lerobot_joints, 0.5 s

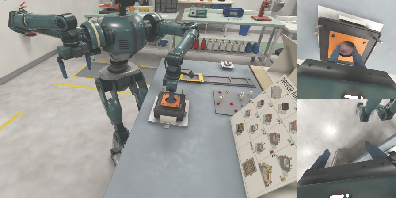R joints 40 115 -20 132 -60 94 -161, 250 -379 235, 0 0 -100, -18 98 0, 110. L joints 97 4 -104 69 -78 80 105, 507 -28 83, 0 0 -100, 65 -76 0, 38. Torso joints 380. Base. Camera 1060 -592 604, -66 50 -56, 60 80 1
{"right_j1.pos": 40.5, "right_j2.pos": 115.1, "right_j3.pos": -19.8, "right_j4.pos": 131.8, "right_j5.pos": -60.3, "right_j6.pos": 94.0, "right_j7.pos": -160.6, "right_grip.pos": 100, "left_j1.pos": 97.4, "left_j2.pos": 3.6, "left_j3.pos": -104.3, "left_j4.pos": 69.5, "left_j5.pos": -78.2, "left_j6.pos": 79.7, "left_j7.pos": 104.7, "left_grip.pos": 35, "t1.pos": 380.4, "forward.pos": 0.0, "left.pos": 0.0, "turn_left.pos": 0.0}

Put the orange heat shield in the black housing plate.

{"right_j1.pos": 40.5, "right_j2.pos": 115.1, "right_j3.pos": -19.8, "right_j4.pos": 131.8, "right_j5.pos": -60.3, "right_j6.pos": 94.0, "right_j7.pos": -160.6, "right_grip.pos": 100, "left_j1.pos": 96.9, "left_j2.pos": 3.6, "left_j3.pos": -104.6, "left_j4.pos": 69.5, "left_j5.pos": -78.6, "left_j6.pos": 79.2, "left_j7.pos": 104.8, "left_grip.pos": 37, "t1.pos": 380.4, "forward.pos": -0.2, "left.pos": 0.1, "turn_left.pos": 0.0}
